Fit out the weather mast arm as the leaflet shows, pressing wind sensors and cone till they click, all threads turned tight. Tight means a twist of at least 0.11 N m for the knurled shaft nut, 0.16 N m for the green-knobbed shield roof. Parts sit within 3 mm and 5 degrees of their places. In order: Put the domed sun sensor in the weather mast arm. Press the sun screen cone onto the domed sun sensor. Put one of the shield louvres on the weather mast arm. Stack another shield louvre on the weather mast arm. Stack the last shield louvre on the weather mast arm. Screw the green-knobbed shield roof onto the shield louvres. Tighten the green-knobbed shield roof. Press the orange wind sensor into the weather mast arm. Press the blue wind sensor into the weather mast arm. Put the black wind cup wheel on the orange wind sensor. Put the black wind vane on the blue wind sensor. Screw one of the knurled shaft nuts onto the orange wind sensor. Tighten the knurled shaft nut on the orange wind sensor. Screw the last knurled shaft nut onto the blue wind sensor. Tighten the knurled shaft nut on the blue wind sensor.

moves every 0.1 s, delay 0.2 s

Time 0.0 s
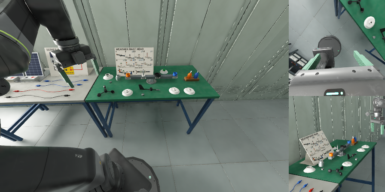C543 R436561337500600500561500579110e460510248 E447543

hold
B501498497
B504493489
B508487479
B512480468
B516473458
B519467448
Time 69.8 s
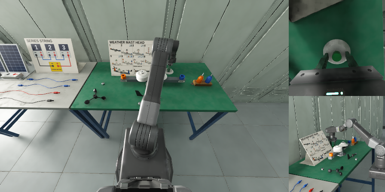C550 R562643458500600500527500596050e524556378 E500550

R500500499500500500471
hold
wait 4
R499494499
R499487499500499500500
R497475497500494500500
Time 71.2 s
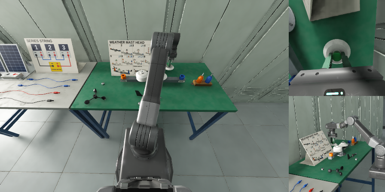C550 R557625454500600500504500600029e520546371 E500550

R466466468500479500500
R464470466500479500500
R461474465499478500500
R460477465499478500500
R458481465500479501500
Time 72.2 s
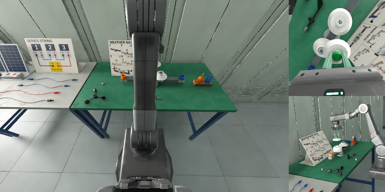C550 R516600419500600500432500573029e500515332 E500550

R463507481500484501500
R471509488500487500500
R480509494500491500500
R488506497500495501500
R495503499
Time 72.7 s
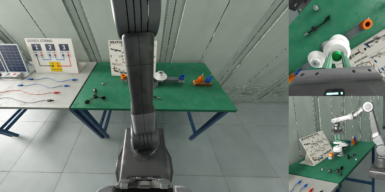C550 R497604411500600500414500551029e496512324 E500550

hold
R501499500500500500500
R501499499
hold
hold
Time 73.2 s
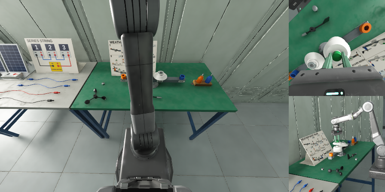C550 R497605410500600500414500550029e495513324 E500550

hold
R501500499
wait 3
R500502499
R500506500
R500510500
R500511499
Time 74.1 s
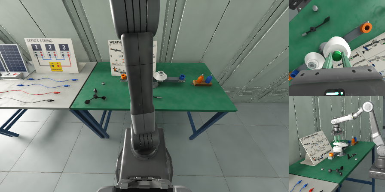C550 R497606411500600500414500550029e495513325 E500550

R500509498
R500506499
R500504499
R500503499
R500502499
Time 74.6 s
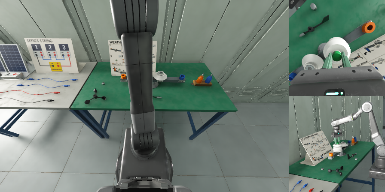C550 R497611411500600500414500550029e495513326 E500550

hold
hold
R500501499500518500500
R500501499500538500500
R500501499500551500500
R500501499500557500500
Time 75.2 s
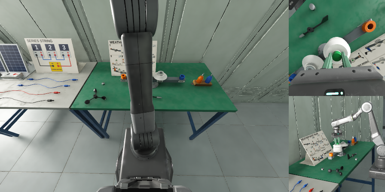C550 R497611411500600500430500571029e495513327 E500550

R500501499500560500500
R500501499500560500500
R500501499500560500500
R500501499500561500500
R500501499499561500500
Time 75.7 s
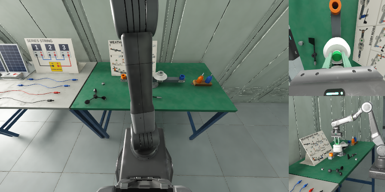C550 R497611411500600500518500598029e495513327 E500550

R500501499499561500500
R500501499500561500500
R500501499500560500500
R500501498499560500500
R500501498499561500500
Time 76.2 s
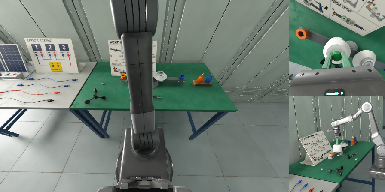C550 R497611411500600501598500517029e495513327 E500550

R500501498500561500500
R500501498500561500500
R499501498500560500500
R499501499500560500500
R499501499500561501500
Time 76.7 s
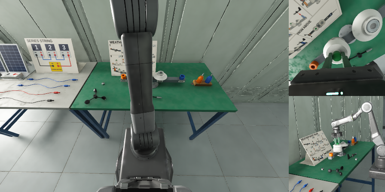C550 R497611411500600500568500427029e495513327 E500550

R499501499500560501500
R499501499500557500500
R499501499500552500500
R499501499500542500500
R499501499500531500500
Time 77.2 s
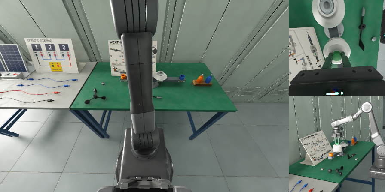C550 R497611411500600500469500405029e495513327 E500550

R499501499500518501500
hold
hold
R500499499500500500500
hold
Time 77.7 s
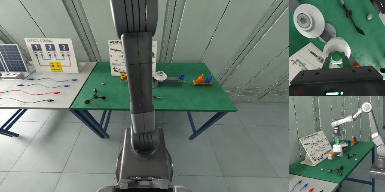C550 R497611411500600500436500423029e495513327 E500550

hold
hold
R500500499500500500515
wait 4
R500499499
R500499499500499500500
R500500500500485500500
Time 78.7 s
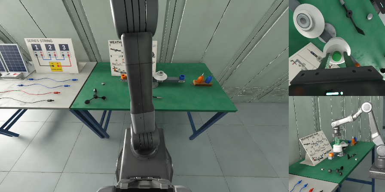C550 R497611411500600500436500423044e495513327 E500550

R500501500500467500500
R499500499500453501500
R500499499500445501500
R500499499500441500500
R500500499500440500500
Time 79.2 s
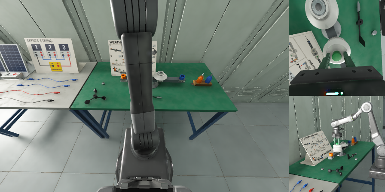C550 R497612411500600500493500400044e495513327 E500550

R500500499500440500500
R501499499500440500500
R500499499500440500500
R500499499500440501500
R500499499500441501500
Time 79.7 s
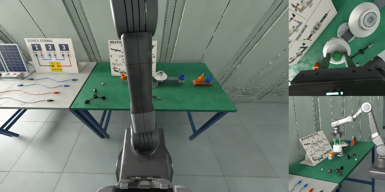C550 R497612411500600500591500459044e495513327 E500550

R500499499500441500500
R500499499501440500500
R500500499501440500500
R501500499500440500500
R500499499500440500500
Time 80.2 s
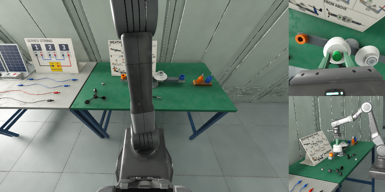C550 R497611411500600500584500554044e495513327 E500550

R500499499500440500500
R500499499500440500500
R500499499500440500500
R500499500500441500500
R500499499501443500500
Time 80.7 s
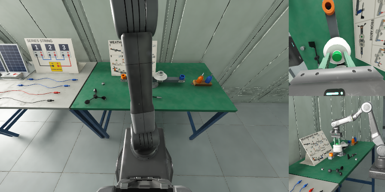C550 R497611411500600500489500599044e495513327 E500550

R500500499501447500500
R501499499500457500500
R501499499500467500500
R500499499500481500500
R500500499500493500500
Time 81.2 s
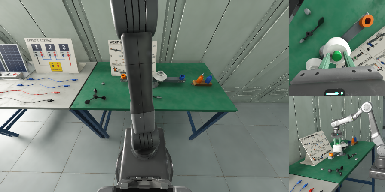C550 R497611411500600500417500556044e495513327 E500550

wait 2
R500499499500500500460
R500499499500500500460
R500499499500500500460
hold
R500499499500500500460
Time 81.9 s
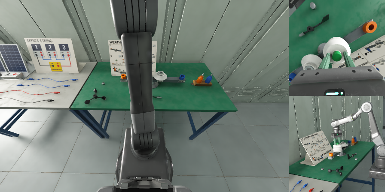C550 R497611411500600500414500550044e495513327 E500550

hold
R500499499500501501500
R500499499500515500500
R500499499500533500500
R500499499501548500500
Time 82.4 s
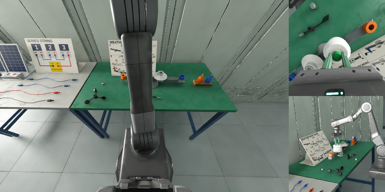C550 R497611411500600500415500553029e495513327 E500550

R500499499500556500500
R500499499500559500500
R500499499500559500500
R500499499500559500500
R500499499500560500500
